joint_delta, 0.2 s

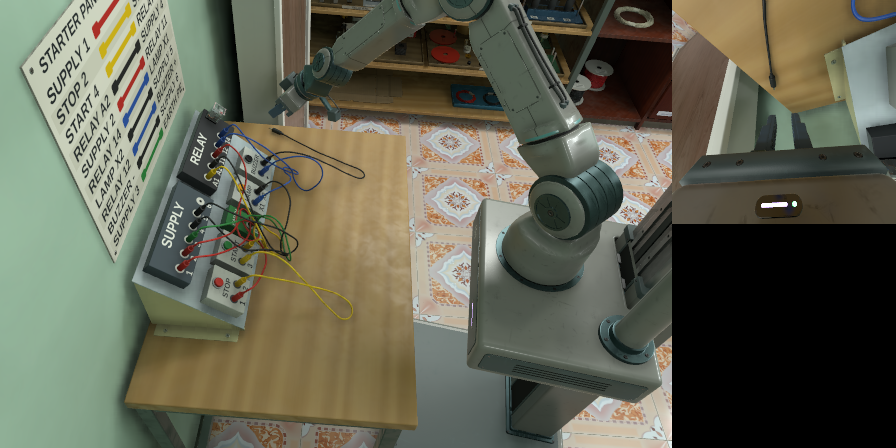R joints 43 48 17 96 30 -1 -50, 667 -322 897, 62 -19 -76, 28 96 -1, 21. Torso joints 534. Base. Camera 366 653 1692, 9 -63 -77, -98 -20 6

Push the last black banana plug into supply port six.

R601582626511434370478500 B500500500
